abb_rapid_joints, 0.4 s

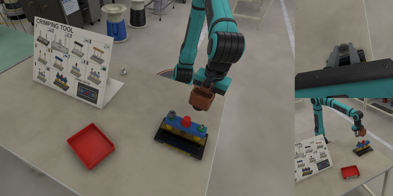R joints -22 -2 102 0 80 27, 598 217 99, 0 1 -100, 9 100 1, 24. Base. Camera 1091 219 564, -61 -31 -73, -48 88 3
MoveAbsJ [-21.9,-1.6,101.6,0.3,79.7,27.1], vmax, fine, tool0;
g_MoveTo 24.4;
Set_base [0.0,0.0,0.0];

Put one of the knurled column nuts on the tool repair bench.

MoveAbsJ [-22.1,-2.5,106.4,0.5,75.9,71.5], vmax, fine, tool0;
g_MoveTo 0.1;
Set_base [0.2,0.2,0.0];
